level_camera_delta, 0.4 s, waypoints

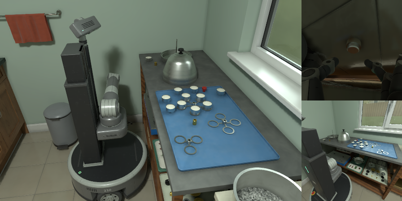R -277 1423 1661, 50 83 -25, 34 8 94, 71, tips 0 -48 176, 30 123 159, 0 46 178, -30 124 157. Base. Camera 1508, -1 54 84, 100 2 0

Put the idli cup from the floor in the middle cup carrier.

R501501501507510492501t500500500i500502498m500500500r500500500 B500500500
